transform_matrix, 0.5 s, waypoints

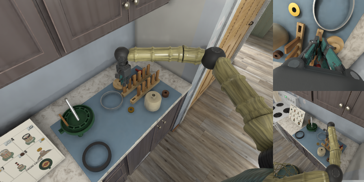R 867 -279 142, -1 -1 -100, 100 -2 -1, 9. Base. Camera 336 187 923, 42 -46 -78, -74 -68 0
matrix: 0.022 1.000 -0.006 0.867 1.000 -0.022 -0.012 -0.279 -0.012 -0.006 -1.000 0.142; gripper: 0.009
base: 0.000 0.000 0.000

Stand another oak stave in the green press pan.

matrix: 0.000 1.000 -0.005 0.871 1.000 0.000 -0.011 -0.270 -0.011 -0.005 -1.000 0.191; gripper: 0.000
